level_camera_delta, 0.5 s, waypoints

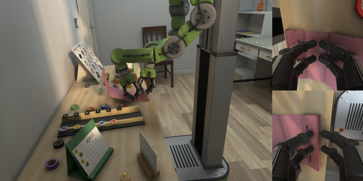R 23 482 1093, -19 98 -3, 97 20 12, 13, tips 18 -15 147, 18 14 146, -18 14 147, -18 -17 147. L -44 485 1029, 27 96 3, -95 27 -12, 3, tips 18 9 146, 18 -10 146, -18 -10 146, -18 10 147. Base. Camera 503, -3 40 92, 100 7 0

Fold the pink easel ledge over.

R505506502501500492499t500502499i500500500m500500500r500504500 L501507499500500499514t499514504i500500500m500500500r500509503 B500500500
